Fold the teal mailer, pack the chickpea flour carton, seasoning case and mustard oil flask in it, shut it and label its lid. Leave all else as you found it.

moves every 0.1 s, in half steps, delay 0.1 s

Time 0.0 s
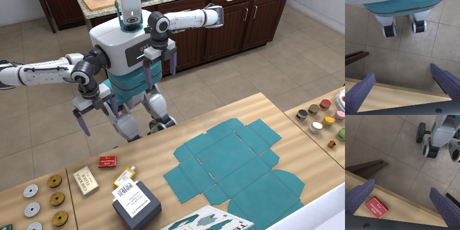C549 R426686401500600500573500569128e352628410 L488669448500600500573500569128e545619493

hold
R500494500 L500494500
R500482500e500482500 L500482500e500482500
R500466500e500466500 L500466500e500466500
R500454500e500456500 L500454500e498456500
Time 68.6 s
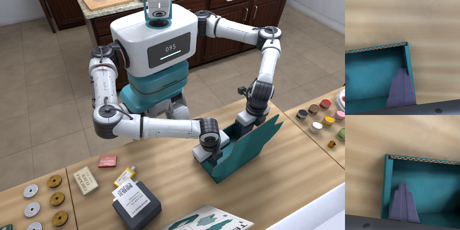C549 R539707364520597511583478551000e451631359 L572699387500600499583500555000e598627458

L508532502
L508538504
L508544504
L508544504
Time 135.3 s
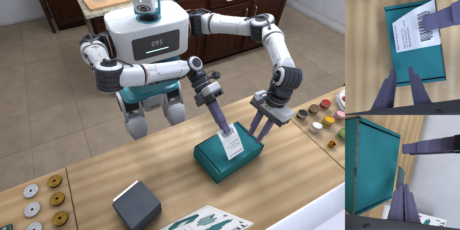C549 R547667373545556430530417453000e451613388 L574677373485598490446500584028e586612455

R502516496 L496502494
R502532494 L487502489
R498538500 L485502487
R492538508 L487502489
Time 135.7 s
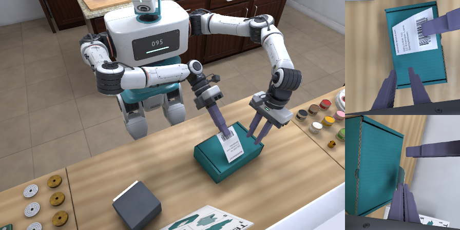C549 R548671372545556430530417453000e452615388 L572677371485598490447500584028e585612453

R491536514 L487502489
R491536516 L485502487
R491538514 L487502487
R493538512 L487502487
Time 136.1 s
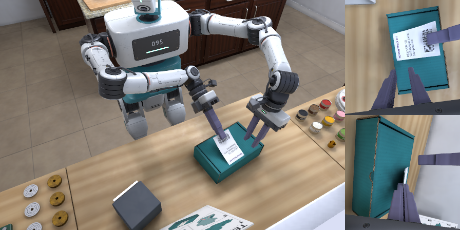C549 R546680375545556430530417453000e452620387 L569678369485598490446500584028e582613451

R494534506e506510502 L487502487500498500500
R496528502 L483504487e483494487
R500514500 L471512479496500498500e485496489
R500506500 L456520470494500494500
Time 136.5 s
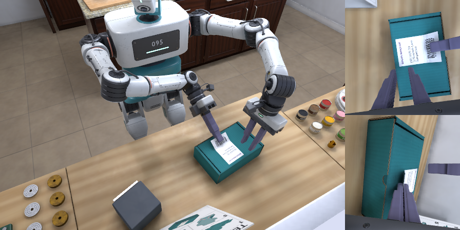C549 R545686377545556430530417453000e454622388 L566678366485598490446500584028e579613448

L448526467492500494500
L450526468492500494500
L467526478494500496500
L477526485496500498500
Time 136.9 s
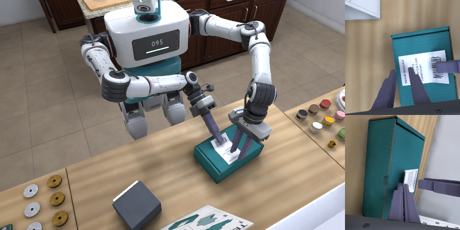C549 R545686377545556430530417453000e454623388 L555684359489598485446507584028e575614444

L492524492
L498520498
L500512500
hold
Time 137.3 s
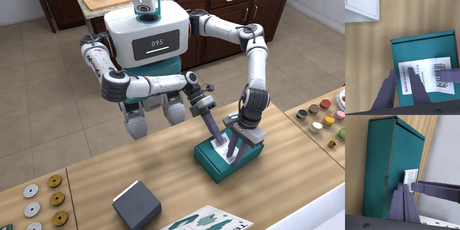C549 R545686377545556430530417453000e454623388 L553688358490598483446509584027e574616443

hold
R500500500500500500513
hold
hold
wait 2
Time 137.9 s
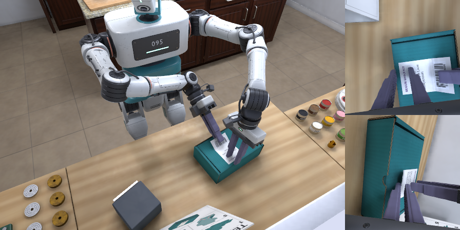C549 R545686376545555430530417454012e454623388 L553688358490598484446508584028e574616442

hold
R493498510
R483488525
R472470537502500502500 L498494502
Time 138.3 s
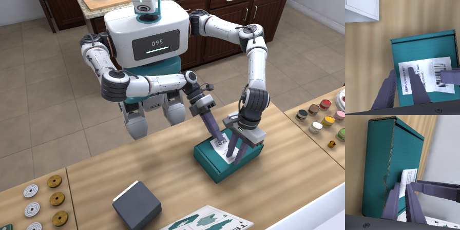C549 R544685378545555430530417453013e454623388 L553688358490598484446508584028e574616442

R462456544 L494470508504500502500
R448454533508500504500 L487456521506500506500
R434458503516498509500 L476462537508500506500
R425464480523498513500 L468478548510500505500
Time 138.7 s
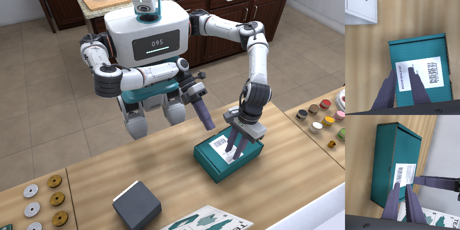C549 R534677386544560433532420450013e450617387 L551682361488598487446504584028e574613443

R422466472527498513500 L466488550510500507500
R422466470527498513500 L472508545510500507500
R422466470525498513500 L480530533
R441474477518498509500 L487540519504502502500
